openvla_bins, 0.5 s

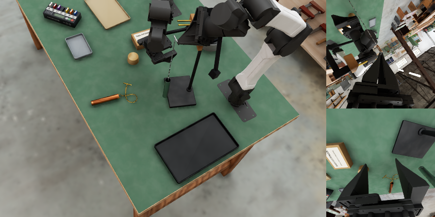R 7 -218 1307, -9 50 86, 54 75 -38, 75. L 54 -198 984, -79 -13 59, -60 -1 -80, 2. Camera 1155, 8 -47 -88

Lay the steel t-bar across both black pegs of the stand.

128 128 128 128 128 128 255 146 126 130 129 128 128 0
